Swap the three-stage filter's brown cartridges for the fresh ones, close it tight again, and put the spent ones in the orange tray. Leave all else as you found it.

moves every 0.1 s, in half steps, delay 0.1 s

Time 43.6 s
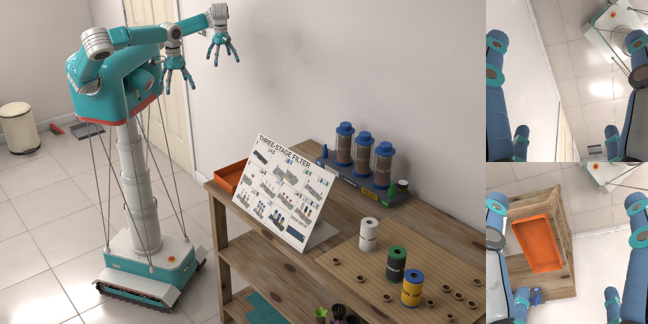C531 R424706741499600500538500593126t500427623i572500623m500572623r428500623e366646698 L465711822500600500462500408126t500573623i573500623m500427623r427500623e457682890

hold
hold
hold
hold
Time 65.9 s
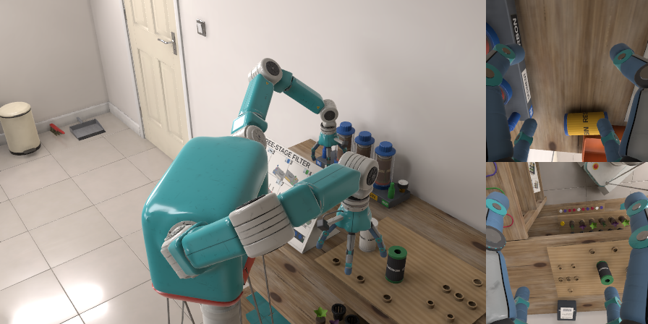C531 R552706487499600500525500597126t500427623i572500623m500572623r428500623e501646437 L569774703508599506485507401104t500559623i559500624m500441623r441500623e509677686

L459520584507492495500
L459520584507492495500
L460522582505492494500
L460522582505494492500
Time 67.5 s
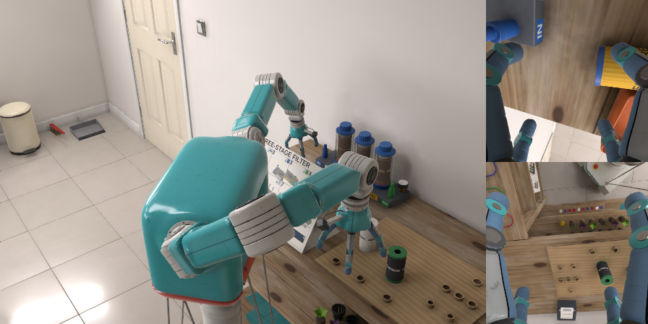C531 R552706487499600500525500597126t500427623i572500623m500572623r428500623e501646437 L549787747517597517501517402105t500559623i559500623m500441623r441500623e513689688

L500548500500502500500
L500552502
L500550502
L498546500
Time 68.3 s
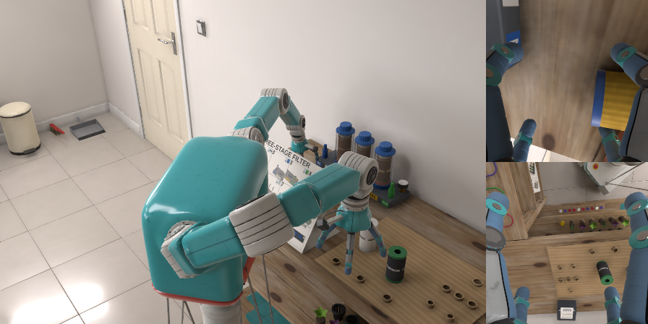C531 R552706487499600500525500597126t500427623i572500623m500572623r428500623e500646437 L551804746517597517500518402105t500559623i559500623m500441623r441500623e518703688

L514498483
L514498485
L511498487
L509498489
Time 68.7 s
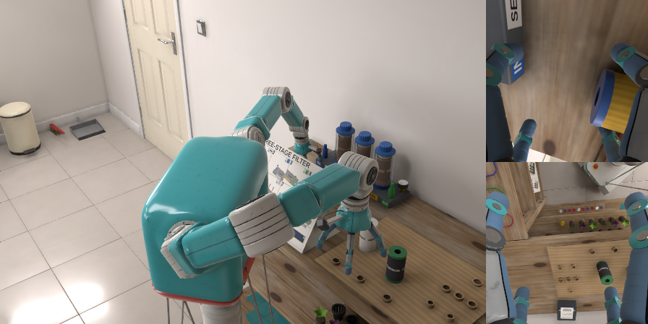C531 R552706487499600500525500597126t500427623i572500623m500572623r428500623e500646437 L554804742517597517500517402105t500559623i559500623m500441623r440500623e519701688

L507496493
hold
hold
hold
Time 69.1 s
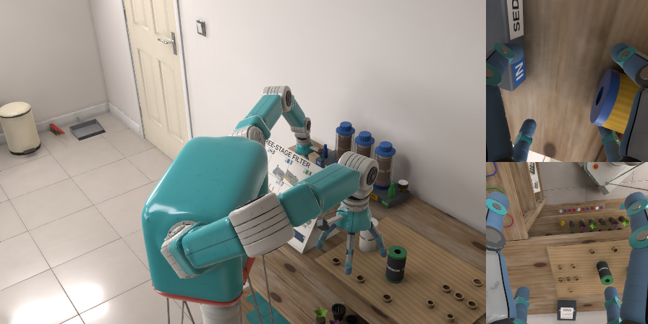C531 R552706487499600500525500597126t500427623i572500623m500572623r428500623e501646437 L555804741517597517500517402105t500559623i559500623m500441623r440500623e520701687

hold
L500498500
L500500498
hold
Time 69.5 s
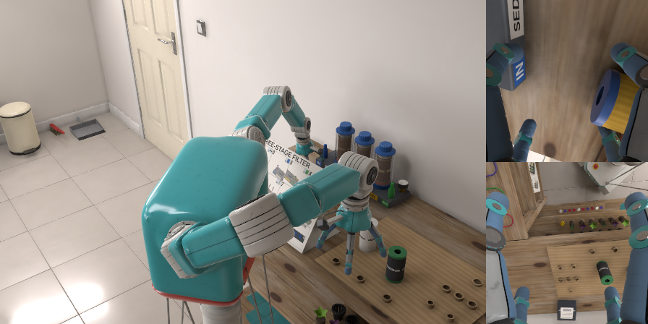C531 R552706487499600500525500597126t500427623i572500623m500572623r428500623e501646437 L555804741517597517500517402105t500559623i559500623m500441623r440500623e520701687

hold
hold
L488498483498508502500
L473500467493516505500
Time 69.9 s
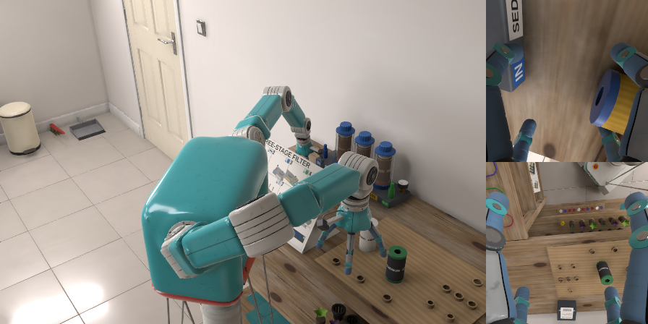C531 R552706487499600500525500597126t500427623i572500623m500572623r428500623e501646437 L554804739517597516498517401105t500559623i559500623m500441623r440500623e519700688

L467500465493516507500
L469502467493514509500
L477502470493510507500
L483502472495504508500
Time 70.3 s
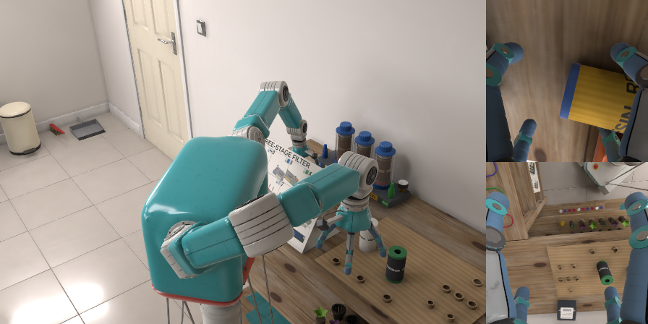C531 R552706487499600500525500597126t500427623i572500623m500572623r428500623e501646437 L548805732513599510487511402105t500559623i559500623m500441623r440500623e517695688

L490500475495500506500
L498500478496498504500
L501498488
hold
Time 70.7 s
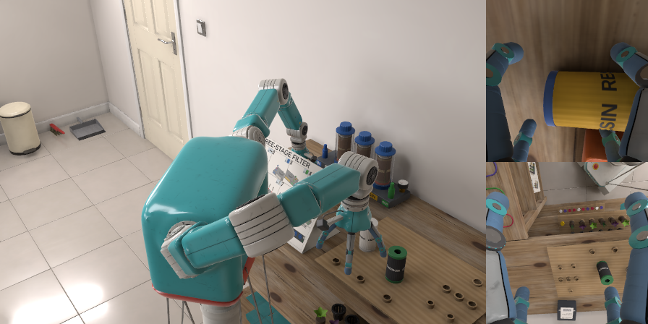C531 R552706487499600500525500597126t500427623i572500623m500572623r428500623e501646437 L547805727510599507487508401105t500559623i559500623m500441623r440500623e517694688

hold
L488500499495496508500t500501500i501500500m500499500r499500500
L476504498491494513500
L476506496493496509500r500500499
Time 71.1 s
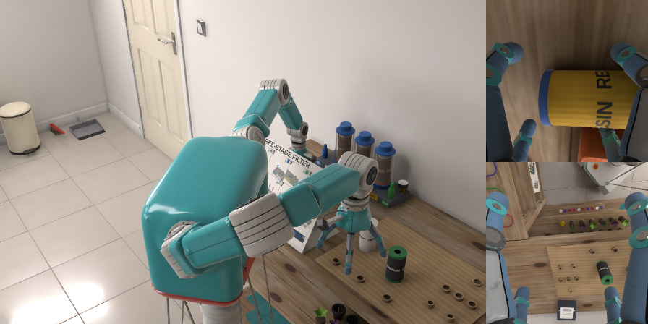C531 R552706487499600500525500597126t500427623i572500623m500572623r428500623e501646437 L544806727505600504489504401106t500560623i560500624m500440623r440500623e517695688

L483506490495498506500r501500500
L485504488495500506500
L485504488495500506500t500495500i497500500m500503500r505500501
Lt500488500i489500500m500511500r512500500
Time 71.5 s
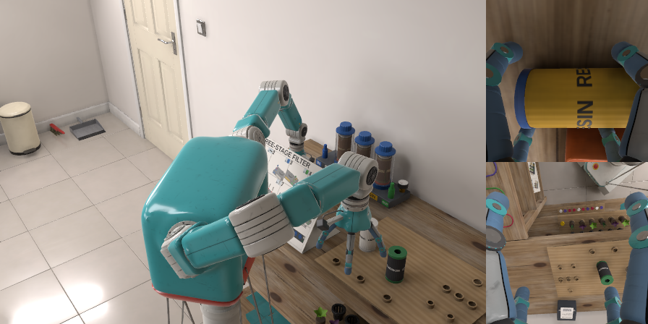C531 R552706487499600500525500597126t500427623i572500623m500572623r428500623e501646437 L541807725500600500489501401105t500559623i560500624m500440623r441500623e517696688

Lm500511500r512500500
Lt500492500i489500500m500511500r511500500
Lt500496500i490500500m500499500r505500500
Lt500496500i496500500r501500500
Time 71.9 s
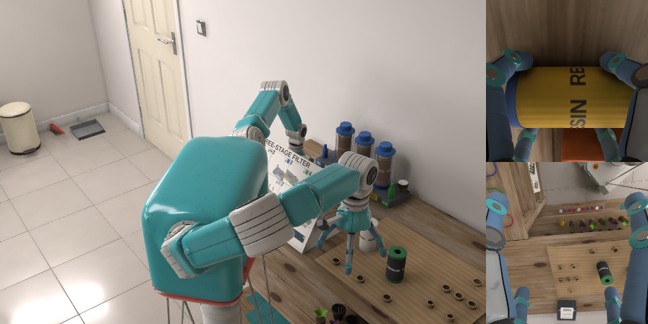C531 R552706487499600500525500597126t500427623i572500623m500572623r428500623e501646437 L540807725500600500489500401084t500548623i547500624m500451623r453500623e517696688

Lt500501500i492500499m500509499r509500499
Lt500486498i472500493m500533493r532500492
Lt500471493i455500482m500550482r548500481
L498498500t500465489i451500476m500550478r549500476
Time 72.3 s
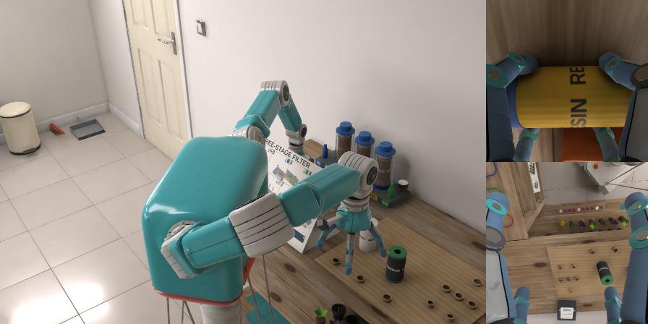C531 R552706487499600500525500597126t500427623i572500623m500572623r428500623e501646437 L540807725500600500489500401077t500546623i544500623m500455623r457500623e518696688

Lt500466490i451500477r548500477
L500492500t500470492i454501480m500545482r545501480
L502468500t500473494i457501483m500543484r542501483
L504438498t500475495i459501485m500541486r540501485
L513414491t500476495i461501486m500539487r539501486
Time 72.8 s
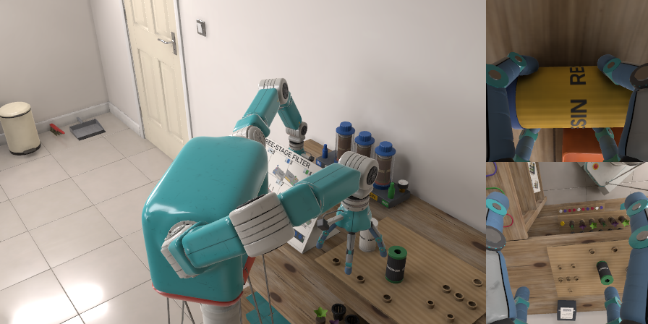C531 R552706487499600500525501597126t500427623i572500623m500572623r428500623e501646437 L541801725500600500489500401077t500546623i543500623m500455623r457500623e515690688

L524404484i461501486r538501486
L535406475500502500500i461502487m500538488r538502487
L544414464498504502500i462502487r538502487
L555426453498506502500i462502487r538502487
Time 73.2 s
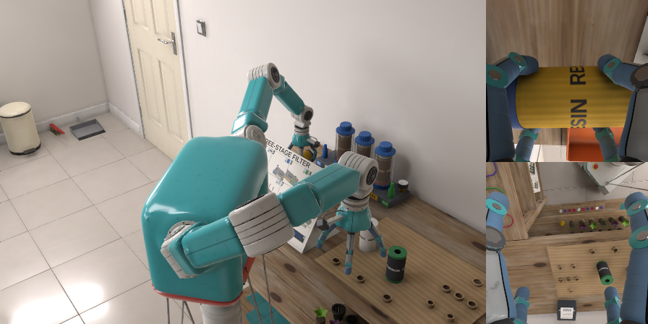C531 R552706487499600500525501597126t500427623i572500623m500572623r428500623e501646437 L549782719500600500487500401077t500546623i544500623m500455623r457500623e507678687

L562436446500508500500i461502487r538502487
L564448438500510500500i461503487r538503487
L563458430500512500500i461503487r538503487
L564466426500512500500i461503487r538503487
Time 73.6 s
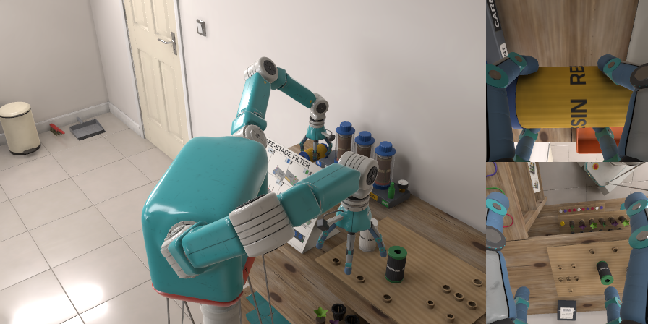C531 R552706487499600500525501597126t500427623i572500623m500572623r428500623e501646437 L563771705500600500480500402077t500546623i544500623m500455623r457500623e507675686

L562470424500514500500i461503487r538503487
L560474420498514500500i461503487r538503487
L559476415498514500500i461504487r538504487
L557480413500514500500i461504487r538504487
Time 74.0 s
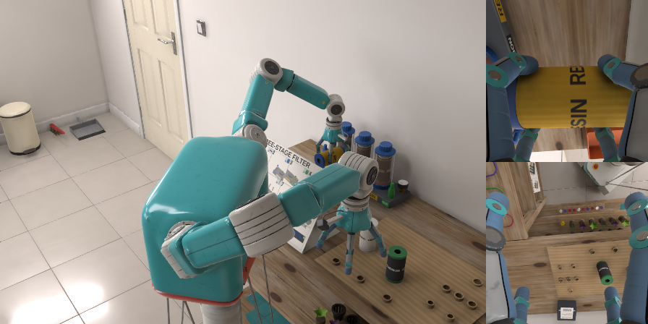C531 R552706487499600500525501597126t500427623i572500623m500572623r428500623e501646437 L576765688499600500469500405077t500546623i544500623m500455623r457500623e512678685

L555482413500514498500i461504486r538504486
L551484411498514498500i461504486r538504486
L549486410498512500500i461504487r538504487
L547486408500512498500i461505487r538505487e556520483
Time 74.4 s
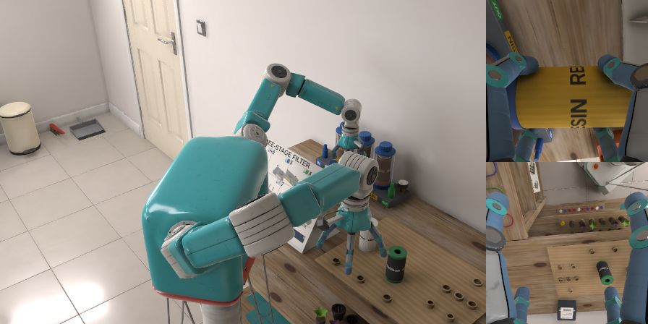C531 R552706487499600500525500597126t500427623i572500623m500572623r428500623e500646437 L587762669500600500460500408077t500546623i544500623m500455623r457500623e521684684

L543486406500514498500i461505486r538505486
L540486403500514498500i461505486r538505486
L536490405500512498500i461505486r538505486
L534490405500512496500i461505486r538505486
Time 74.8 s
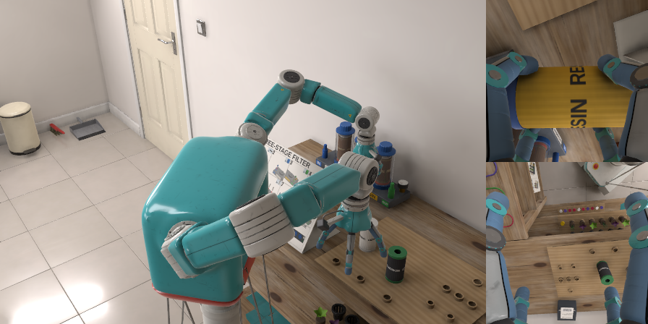C531 R552706487499600500525500597126t500427623i572500623m500572623r428500623e500646437 L597761648501600500451501413077t500546623i544500623m500455623r457500623e533688679

L532490401500510496500t500475494i461505486r538505486
L528494398500510496500i461505486m500537488r538505486
L526494400501508494500i461505486r538505486
L522494400501508490500i462505486r538505486e553512455
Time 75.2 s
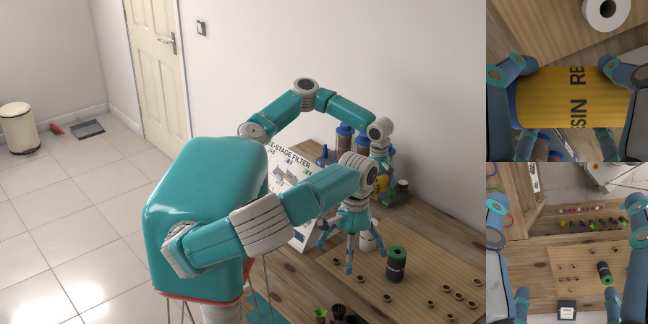C531 R552706487499600500525500597126t500427623i572500623m500572623r428500623e500646437 L603760626505600501445503417077t500546623i544500623m500455623r457500623e546692671

L518494399503508488500t500476495i462506487m500537489r538505487e549506453
L514496397504506482500i462506487r538506487
L510496397502506478500t500475495i462506487m500536489r538506487
L508496396503506474500t500475494i461506486r538506486
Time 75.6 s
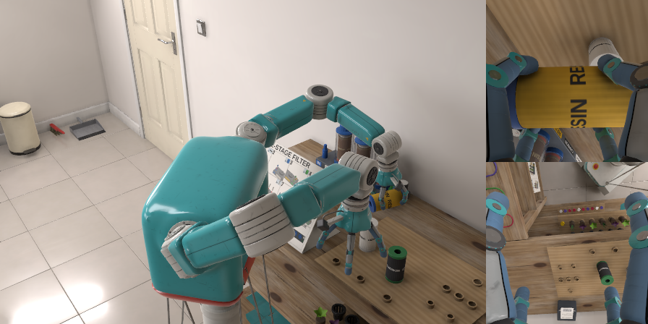C531 R552706487499600500525500597126t500427623i572500623m500572623r428500623e501646437 L607760604517598502441512420077t500546623i544500623m500455623r457500623e556694660

L506496396503504470500i461506486r538506486
L504496396503504466500i461506486r538506486
L502496400506502464500i462506486r538506486
L501500406506502464500i462506486r538506486
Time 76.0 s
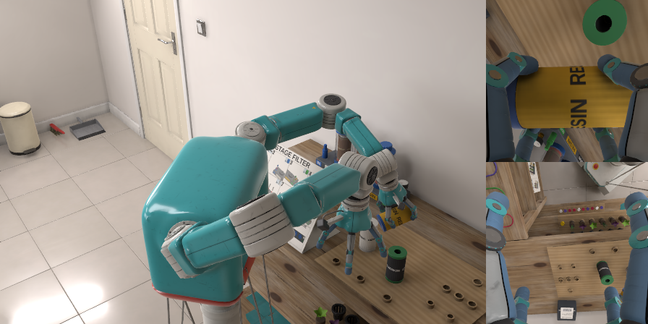C531 R552706487499600500525500597126t500427623i572500623m500572623r428500623e501646437 L609760581540591505444529422077t500546623i544500623m500455623r457500623e565698646

L501502414504502462500i462506486r538506486
L495512425504500462500t500476495i462506487m500535490r538506487
L495518433504500462500i462507487r538507487
L494524443504500464500t500475494i462507486r538507486
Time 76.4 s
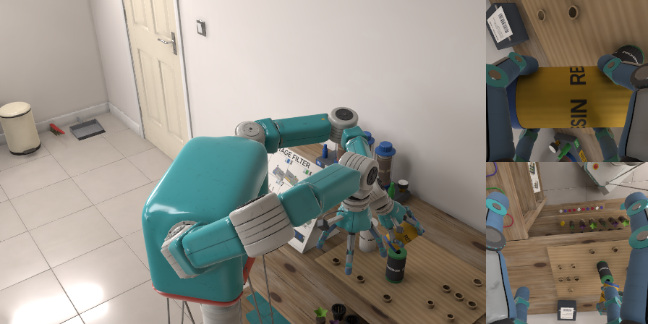C531 R552706487499600500525500597126t500427623i572500623m500572623r428500623e501646437 L610763564564576507455546423078t500546623i544500623m500455623r457500623e570704630

L495528449504500464500t500474494i461507486r538507486
L498530458506500462500i461507486r538507486
L500530464506500462500t500475495i461507486r538507486e503526434
L503530472504502462500t500476495i462507486r538507486e501510430
